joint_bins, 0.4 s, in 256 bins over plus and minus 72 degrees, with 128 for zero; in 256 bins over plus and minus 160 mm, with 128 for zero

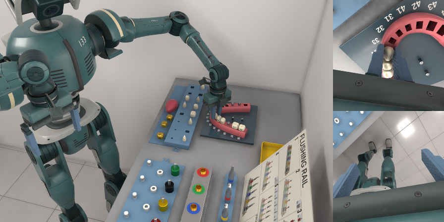R joints 126 54 -100 118 -62 98 -116, 358 -213 370, 0 0 -100, 0 -100 0, 110. L joints 63 76 -85 93 82 -69 -1, 405 458 55, 0 1 -100, 34 94 1, 17. Torso joints 500. Base. Camera 982 -467 923, -54 58 -62, 74 67 -3

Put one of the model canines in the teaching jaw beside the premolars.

128 128 128 128 128 128 128 255 128 128 128 128 128 128 128 76 128 128 128 128
